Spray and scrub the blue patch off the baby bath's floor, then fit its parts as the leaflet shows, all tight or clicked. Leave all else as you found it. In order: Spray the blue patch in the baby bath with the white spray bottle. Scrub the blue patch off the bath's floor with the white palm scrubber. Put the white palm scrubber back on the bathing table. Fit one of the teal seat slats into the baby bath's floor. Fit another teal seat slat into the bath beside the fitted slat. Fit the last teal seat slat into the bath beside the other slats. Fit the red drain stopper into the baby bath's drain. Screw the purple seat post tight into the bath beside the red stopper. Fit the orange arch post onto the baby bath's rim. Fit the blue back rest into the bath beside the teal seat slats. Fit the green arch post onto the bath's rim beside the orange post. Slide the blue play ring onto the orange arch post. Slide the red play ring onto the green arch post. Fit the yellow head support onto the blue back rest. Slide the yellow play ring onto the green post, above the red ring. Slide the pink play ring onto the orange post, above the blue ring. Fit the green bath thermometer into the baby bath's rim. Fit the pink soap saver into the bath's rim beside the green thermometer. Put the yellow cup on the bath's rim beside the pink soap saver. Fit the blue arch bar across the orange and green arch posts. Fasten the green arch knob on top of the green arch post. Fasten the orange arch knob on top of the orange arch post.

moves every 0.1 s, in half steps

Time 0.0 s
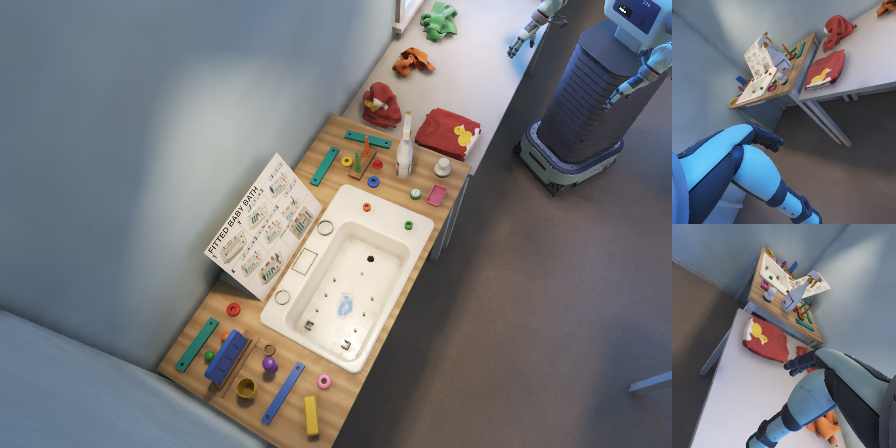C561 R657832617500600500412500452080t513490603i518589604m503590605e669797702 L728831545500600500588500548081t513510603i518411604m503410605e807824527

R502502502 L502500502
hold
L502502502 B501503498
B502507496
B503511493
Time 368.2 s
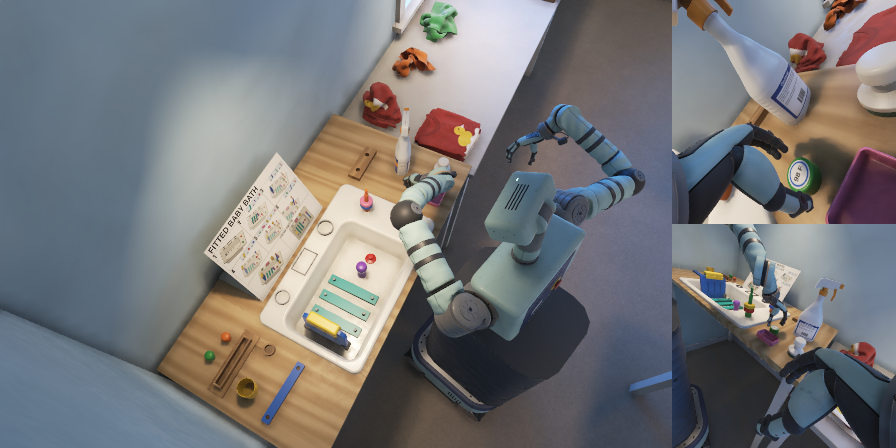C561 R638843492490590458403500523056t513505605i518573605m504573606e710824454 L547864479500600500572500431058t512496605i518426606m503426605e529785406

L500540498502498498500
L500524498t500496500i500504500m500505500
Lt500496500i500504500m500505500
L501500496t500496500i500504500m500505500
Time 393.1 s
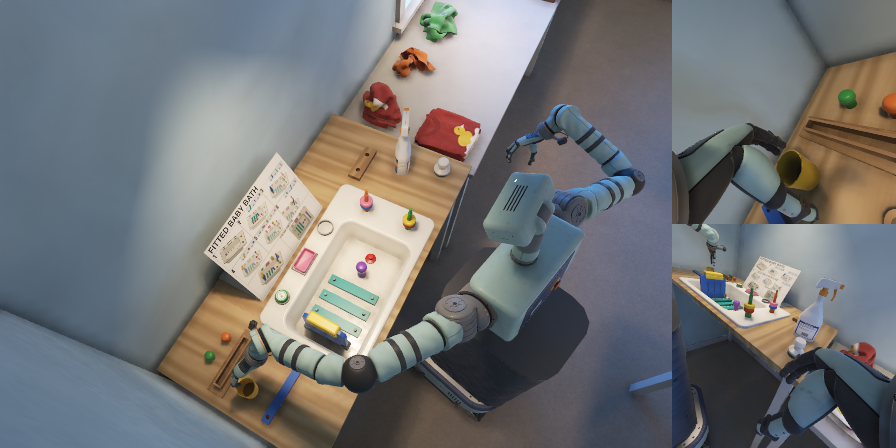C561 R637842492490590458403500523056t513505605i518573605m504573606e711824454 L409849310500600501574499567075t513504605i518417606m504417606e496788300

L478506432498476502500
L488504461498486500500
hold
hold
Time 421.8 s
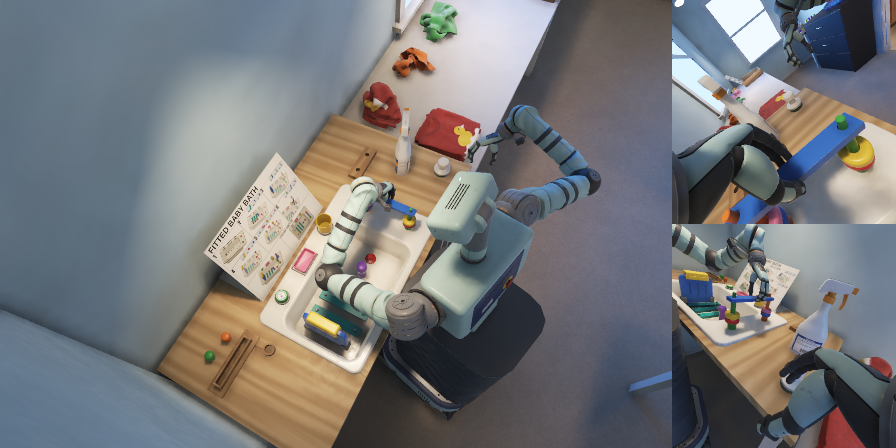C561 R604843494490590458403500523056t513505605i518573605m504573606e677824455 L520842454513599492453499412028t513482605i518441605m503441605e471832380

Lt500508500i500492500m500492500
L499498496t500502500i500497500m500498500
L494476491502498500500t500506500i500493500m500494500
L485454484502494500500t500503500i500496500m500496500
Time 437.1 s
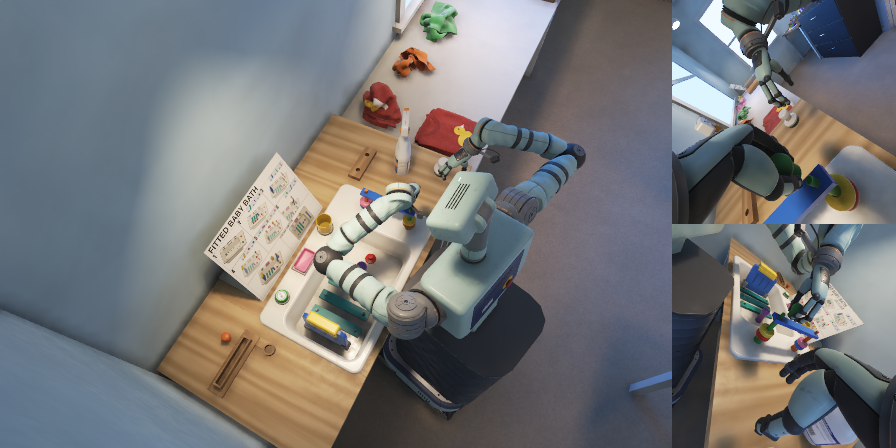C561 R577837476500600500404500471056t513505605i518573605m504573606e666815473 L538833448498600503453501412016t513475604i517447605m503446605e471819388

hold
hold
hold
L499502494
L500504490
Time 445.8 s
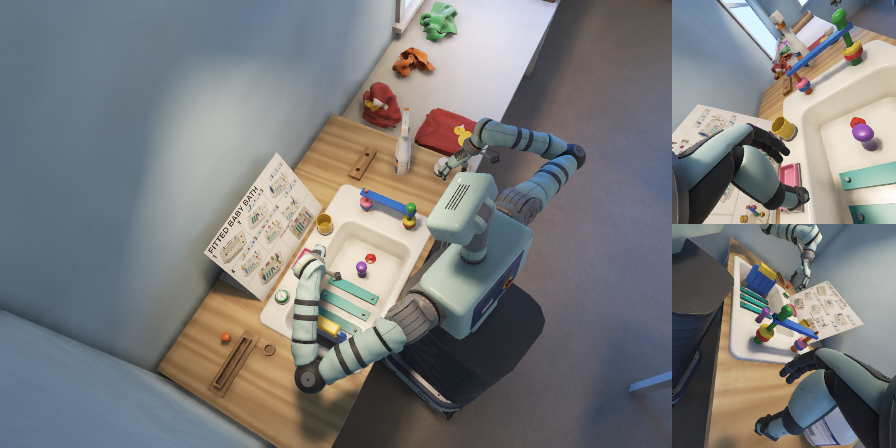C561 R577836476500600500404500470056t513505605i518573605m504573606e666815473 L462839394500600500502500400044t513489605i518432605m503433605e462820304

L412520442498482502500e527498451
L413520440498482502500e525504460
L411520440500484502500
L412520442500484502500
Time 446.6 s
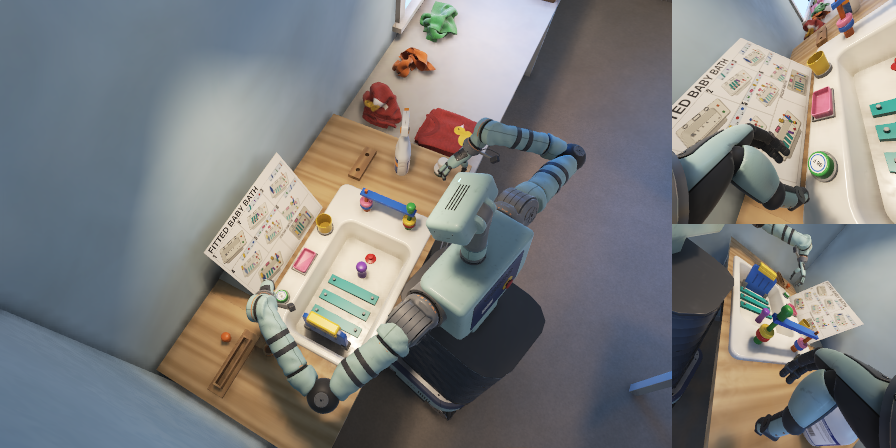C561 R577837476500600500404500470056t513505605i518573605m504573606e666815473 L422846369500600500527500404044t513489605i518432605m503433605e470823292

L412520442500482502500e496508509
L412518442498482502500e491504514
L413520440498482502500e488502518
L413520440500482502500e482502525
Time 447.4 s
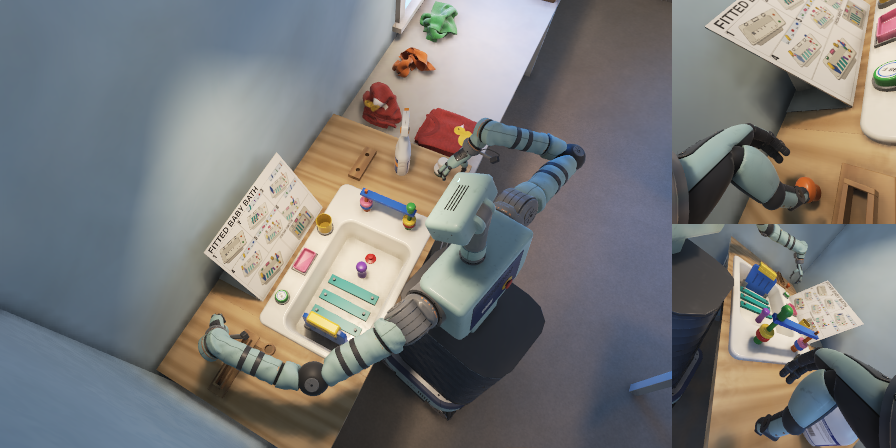C561 R576837476500600500404500471056t513505605i518573605m504573606e666815473 L386853346501600500549499413044t513489605i518432605m503433605e463824303

L468508477
hold
hold
hold
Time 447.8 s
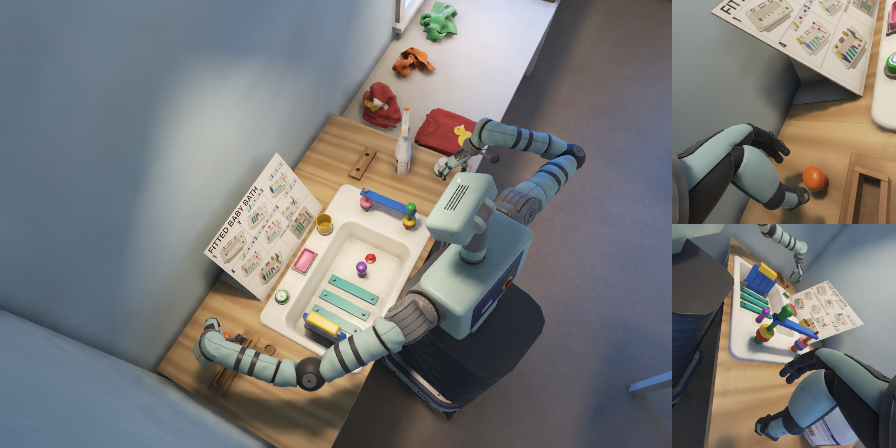C561 R577837476500600500404500470056t513505605i518573605m504573606e666815473 L382854343500600499552499415044t513489605i518432605m503433605e461823306

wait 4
L502502500
hold
L502500500
hold
hold
L506522501502498502500
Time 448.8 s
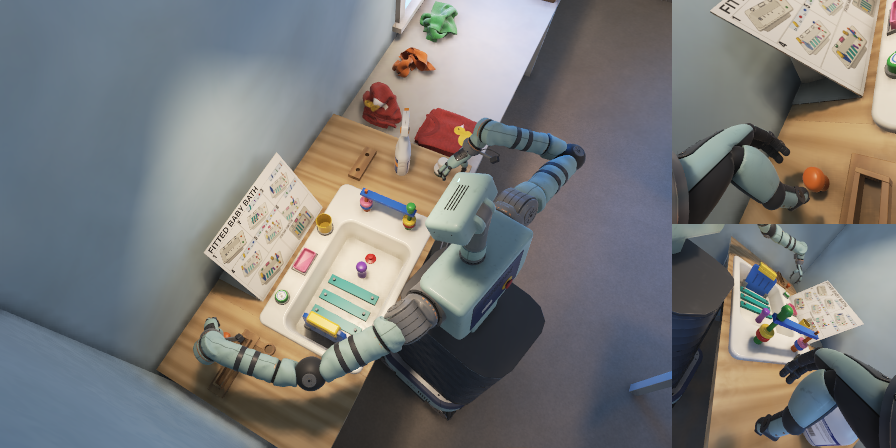C561 R576837476500600500404500470056t513505605i518573605m504573606e666815473 L382854343500600499552499415044t513489605i518432605m503433605e461823306

L508544502
L506556499502500500500
L502560500t500496500i500503500m500502501
L500552500t500494500i500505500m500504501
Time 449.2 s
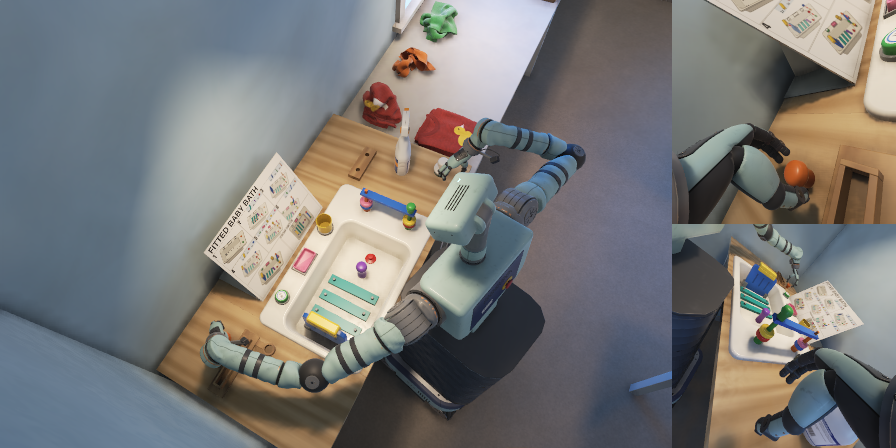C561 R577837476500600500404500471056t513505605i518573605m504573606e666815473 L382866344500600500553500415043t513488605i518433605m503433605e463829306

L502542500i500505500m500504500
L504524501t500495500i500505500m500505500
L502506498t500496500i500505500m500505500
Lt500496500i500505500m500505500
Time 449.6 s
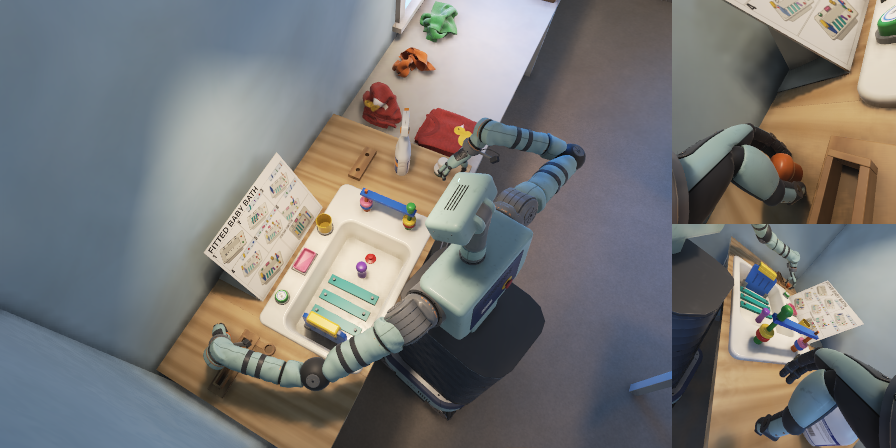C561 R576837476500600500404500470056t513505605i518573605m504573606e666815473 L382871344500600500553500415031t513482605i518439605m503439605e464831307

Lt500496500i500505500m500505500
Lt500496500i500505500m500505500
Lt500496500i500505500m500505500
Lt500495500i500505500m500505500
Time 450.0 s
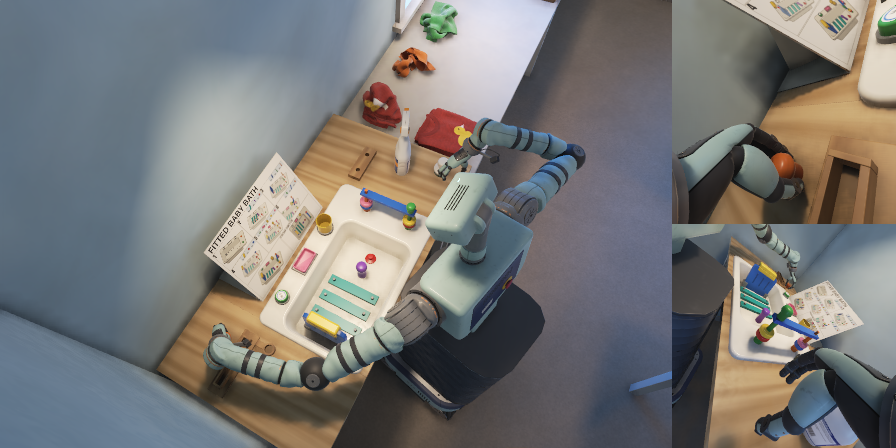C561 R576837476500600500404500471056t513505605i518573605m504573606e666815473 L382871344500600500553500415022t513478605i518444605m503444605e464831308

Lt500495500i500506500m500505500
Lt500499500i500502500m500501500
Lt500493498i500505498m500502499
Lt501487496i499508497m500504498
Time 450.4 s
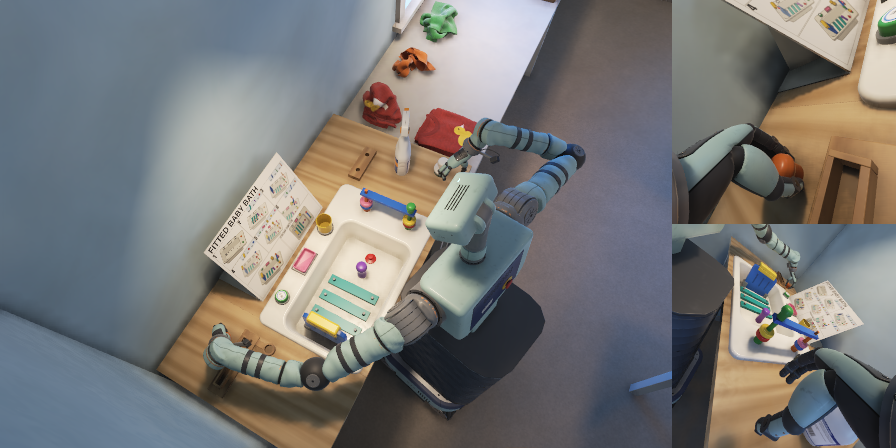C561 R577837476500600500404500470056t513505605i518573605m504573606e666815473 L382871344500600500553500415019t513478605i518447606m503446606e464831308

Lt502482494i499511496m500505497
L504496501
L507474506i499512497m501507498
L516450512500504500500t501484495i499512496
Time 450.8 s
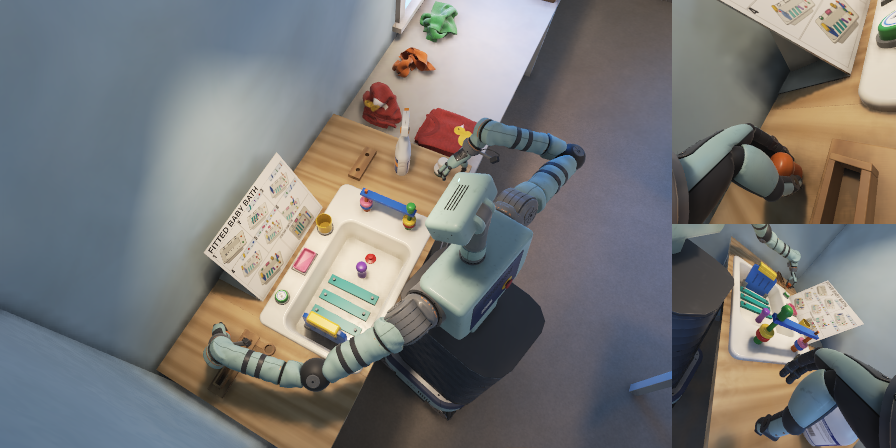C561 R576837476500600500404500470056t513505605i518573605m504573606e666815473 L383870344500600500553500415016t513475604i518447605m503446605e464830307

L533438529500510500500
L549434549500514500500
L557432557500516500500
L559432560500518498500
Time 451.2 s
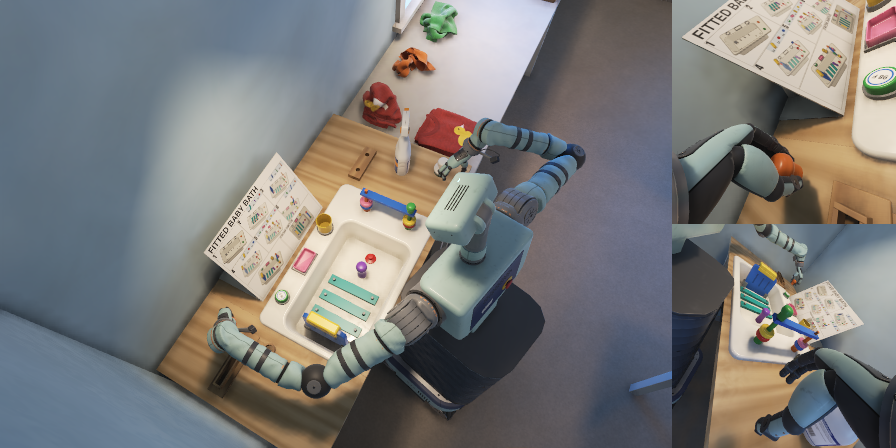C561 R577837476500600500404500470056t513505605i518573605m504573606e666815473 L392854354499600499545500410016t513476604i517448606m504447606e465826301

L559432560502518498500
L557434559502518498500
L557434559500518498500
L559434560500518498500
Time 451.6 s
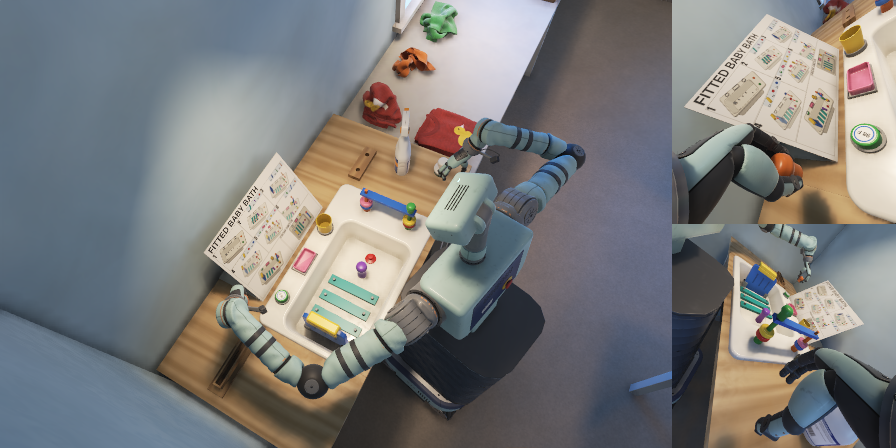C561 R576837476500600500404500471056t513505605i518573605m504573606e666815474 L404839367499600499532499405016t513476604i517448605m504447606e463819301

L562440562502518498500
L565446567502518498500
L567454570502518500500e481484533
L568464572502518500500
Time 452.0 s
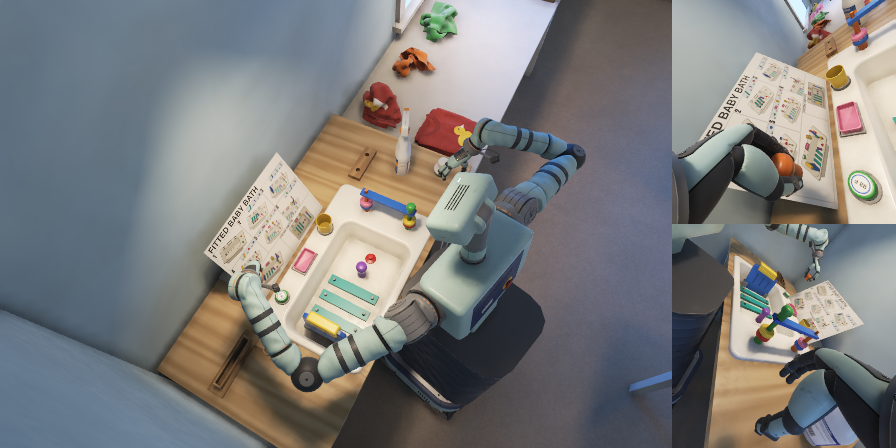C561 R577837476500600500404500470056t513505605i518573605m504573606e666815473 L418827382499600500519500402016t513476604i517448605m504447606e460814305

L572476575500518498500
L574486575500518498500
L574492575502518498500
L573496577502518498500e481508559
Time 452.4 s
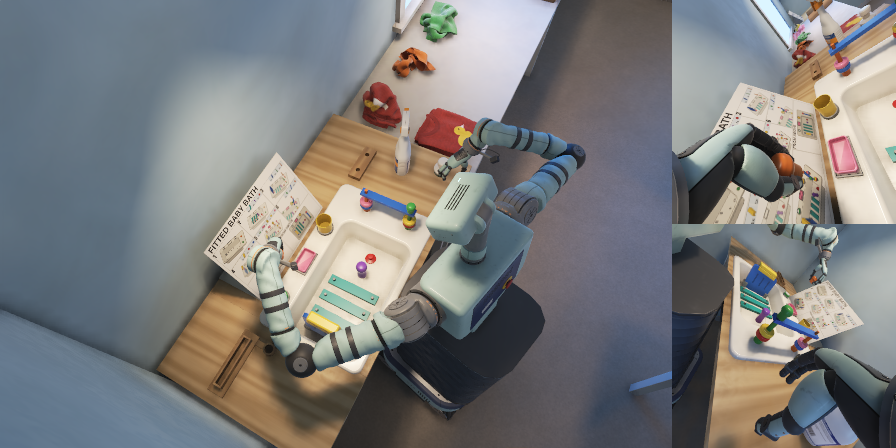C561 R577837476500600500404500470056t513505605i518573605m504573606e666815473 L432823397499600499507499400016t513476604i517448605m504447606e456812314

L573500577502518498500e483514568
L575502578502518500500e486514573
L575502578502518500500
L574502575502518498500
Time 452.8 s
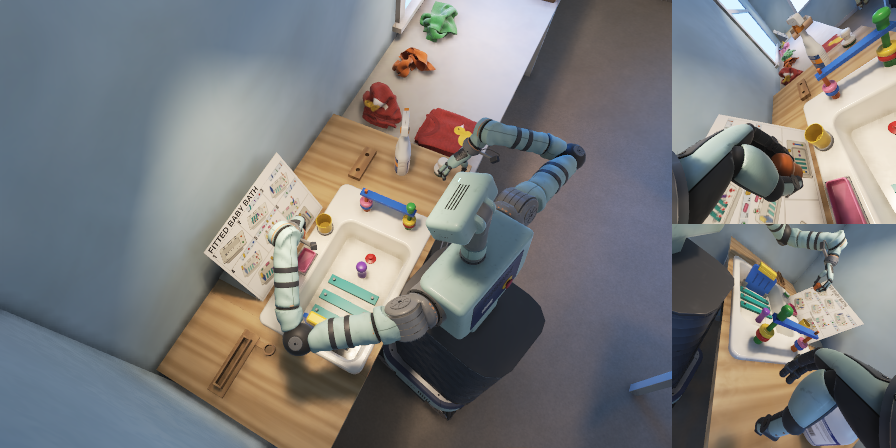C561 R577837476500600500404500470056t513505605i518573605m504573606e666815473 L451823416499600500492500400016t513476604i517448605m504447606e453815330

L572504575500516498500
L574508575500516500500
L574510575502518500500e506512585
L572512573502518498500e514516587
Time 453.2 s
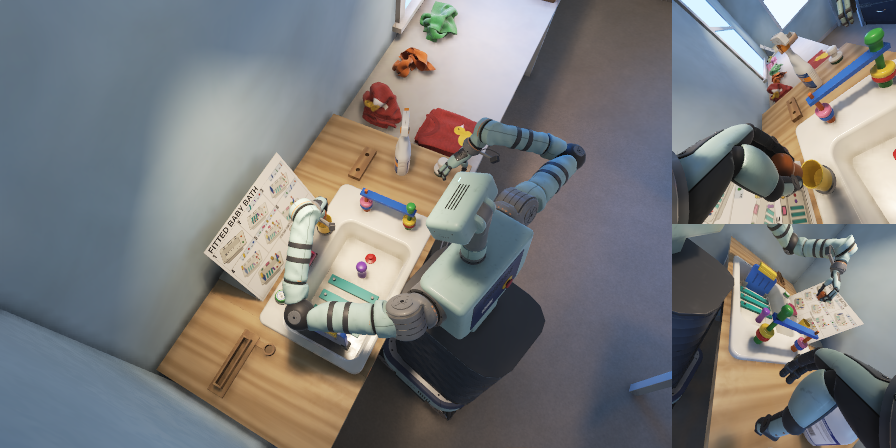C561 R577837476500600500404500471056t513505605i518573605m504573606e666815473 L467824434499600499479499402016t513476604i517448605m504447606e453816348

L570516572502516498500e519512584
L570518572502516500500e523510583
L572520573502518500500e531510586
L572520573502518500500e537510584
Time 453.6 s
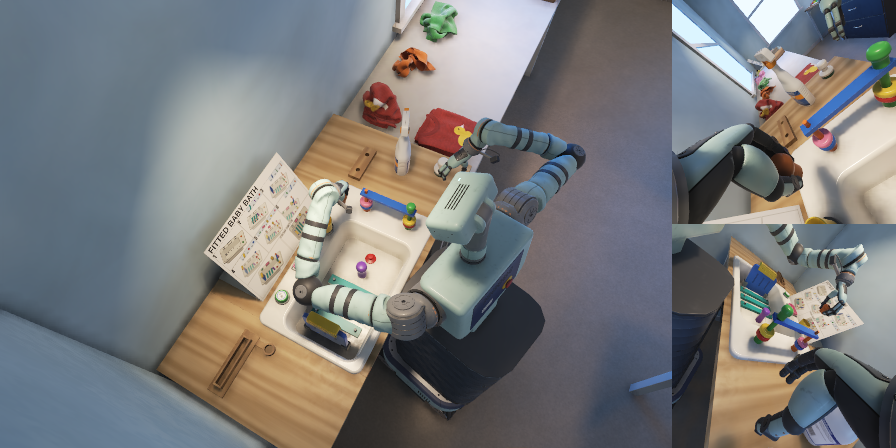C561 R577837476500600500404500471056t513505605i518573605m504573606e667815473 L483828451500600499466499406016t513476604i517448605m504447606e458818367

L570520572502516500500
L567522570502514498500
L553518556502512498500
L541512539502510500500
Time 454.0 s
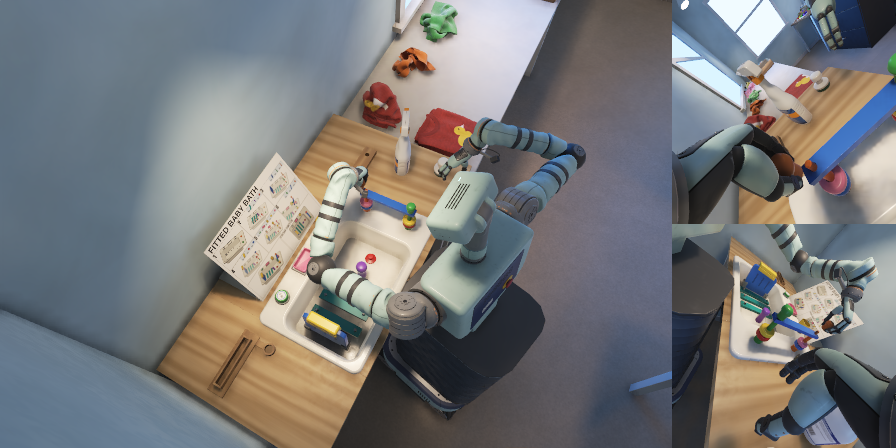C561 R577837476500600500404500471056t513505605i518573605m504573606e667815473 L498832466500600499455499411016t513476604i517448605m504447606e467819383

L521508519t500484495i500511496m500507496
L505504503
hold
hold
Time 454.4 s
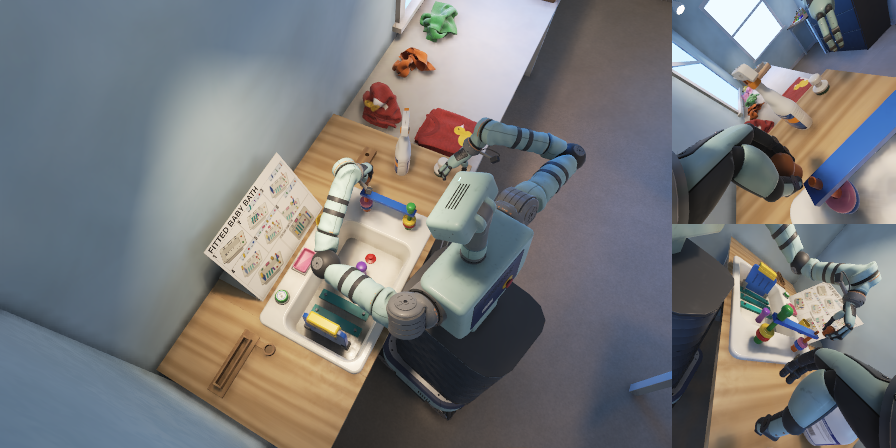C561 R577837476500600500404500470056t513505605i518573605m504573606e667815473 L501833469500600500453500412016t513476604i518448605m504447605e469819385

hold
hold
L499500496
L497500495
hold
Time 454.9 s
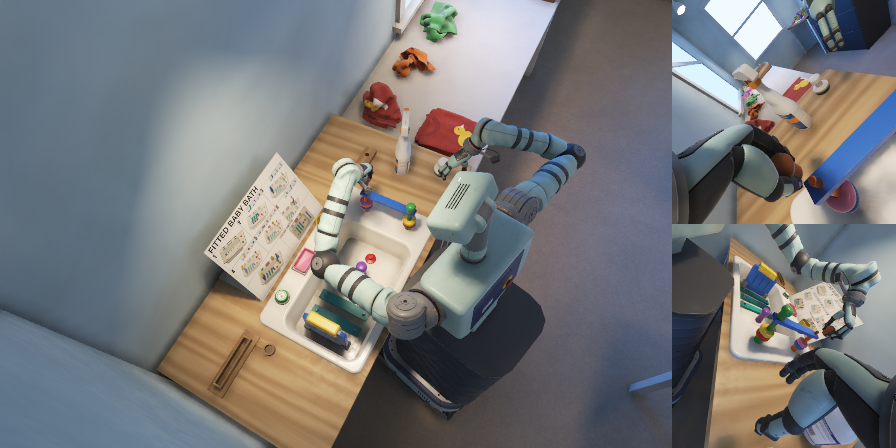C561 R577837476500600500404500471056t513505605i518573605m504573606e667815473 L501833469500600500453500412016t512476604i518448605m504447605e469819385

hold
hold
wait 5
L499502494
L500502490500500498500
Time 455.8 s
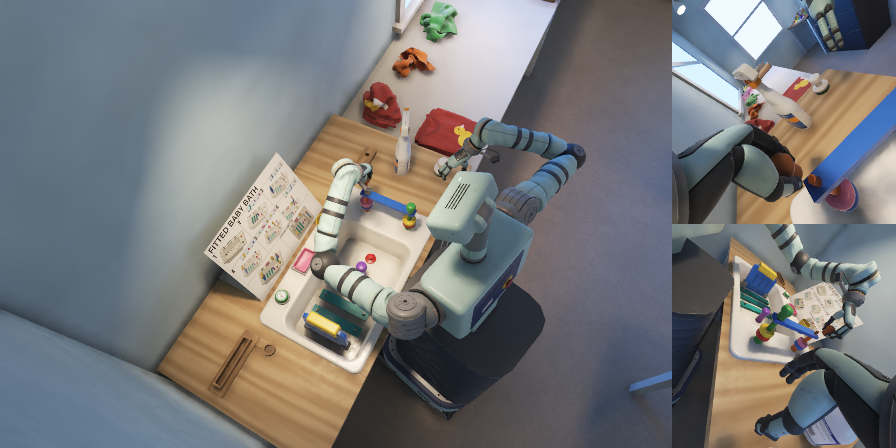C561 R577837476500600500404500470056t513505605i518573605m504573606e667815473 L500833469500600500453500412016t512476604i518448605m504447605e469820385

L503502486
L503502484501500496500
L503502486
L501502486502502498500
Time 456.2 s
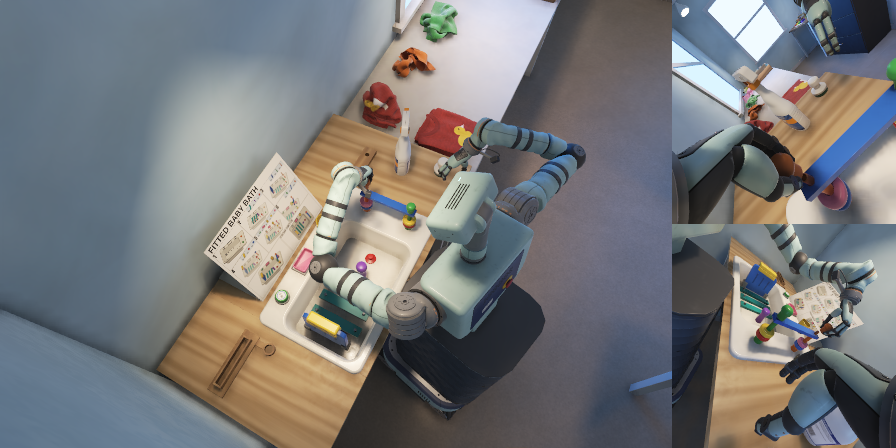C561 R577837476500600500404500470056t513505605i518573605m504573606e667815473 L501833466502600501453502412016t512476604i518448605m504447605e468821383

L501502486502502498500
L501502486501500496500
L503502488t502484495m500507498
L502504492
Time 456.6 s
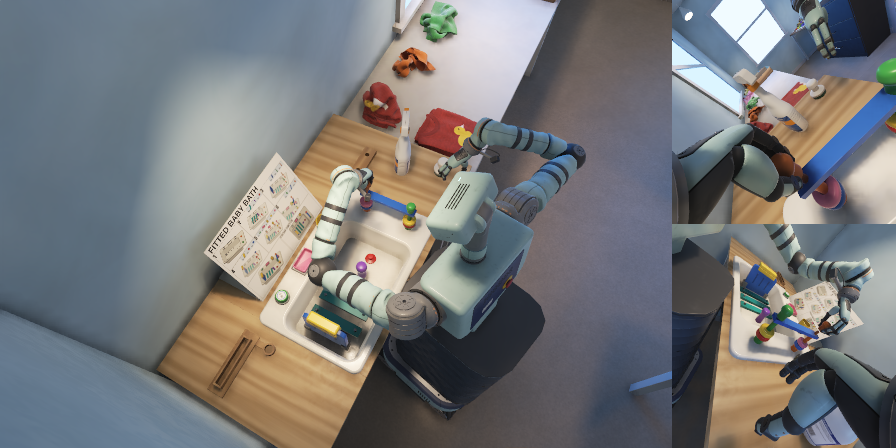C561 R577837476500600500404500470056t513505605i518573605m504573606e667815473 L501833464504600502453503412016t513476604i518448605m503447605e467822381

L501506496
L501508496
L501510496
L500512498
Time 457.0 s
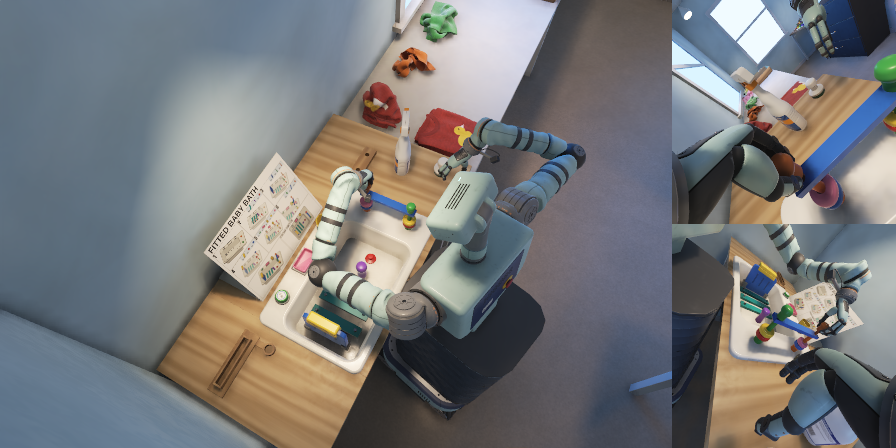C561 R577837476500600500404500471056t513505605i518573605m504573606e667815473 L501835464504600501453503412016t513476604i518448605m503447605e467823380

L500512498
L499512496
L499510496
L501510496
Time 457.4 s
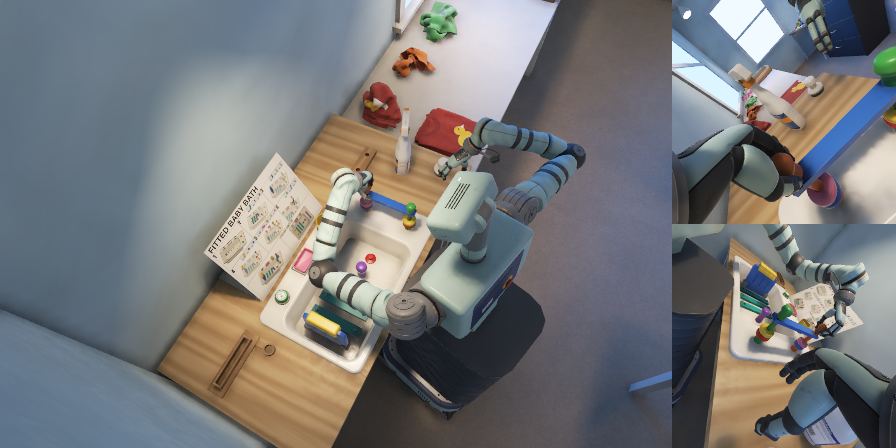C561 R577837476500600500404500471056t513505605i518573605m504573606e667815473 L501837464504600501453503412016t513476604i518448605m503447605e467825380

L501510496
L501510496
L501510496
hold
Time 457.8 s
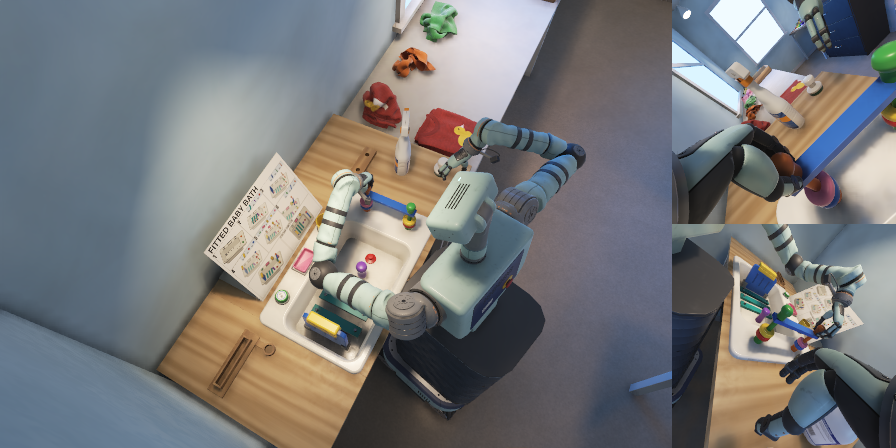C561 R577837476500600500404500470056t513505605i518573605m504573606e667815473 L501839464504600502453503412016t513475604i518448605m503447605e467826380

hold
Lt501490497i499506498m500504498
L499502496t500498500i500501500m500501500
Lt500501500i500499500m500499500
Lt500502500i500499500m500499500
Lt500502500i500498500m500498500
Lt500503500i500498500m500498500
Lt500507500i500492500m500492500
Lt500507500i500491500m501491500
